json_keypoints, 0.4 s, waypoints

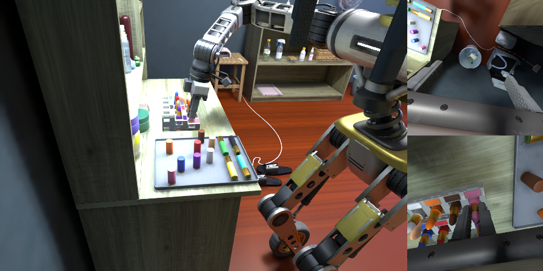R 438 -300 56, 17 -3 -99, 17 98 0, 15. L 460 241 407, 0 0 -100, 0 100 0, 110. Base. Camera 680 458 469, -30 -79 -53, -94 33 5
{"right": {"points": [417.6, -296.5, 174.1, 434.9, -317.2, 55.9, 440.9, -283.1, 55.9]}, "left": {"points": [459.6, 240.8, 526.6, 459.7, 305.8, 406.6, 459.7, 175.8, 406.6]}, "base": [0.0, 0.0, 0.000]}

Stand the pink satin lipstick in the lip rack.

{"right": {"points": [417.6, -296.4, 169.5, 435.6, -314.5, 51.3, 440.8, -285.2, 51.4]}, "base": [-0.1, 0.0, 0.000]}
